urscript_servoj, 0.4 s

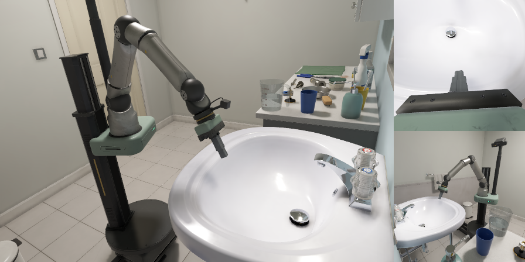R joints 39 31 3 97 6 26 -26, 559 -367 918, 40 -21 -89, -29 -95 9, 0. Torso joints 455. Base. Camera 626 -1073 1319, -18 90 -40, 98 16 -10
servoj([0.6826, 0.5490, 0.0545, 1.6864, 0.1074, 0.4493, -0.4594])
rq_move(255)
set_torso([0.455])
set_base([0.000, 0.000, 0.0000])

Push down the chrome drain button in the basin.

servoj([0.5598, 0.7568, -0.0154, 1.5017, 0.1550, 0.2859, -0.2665])
rq_move(254)
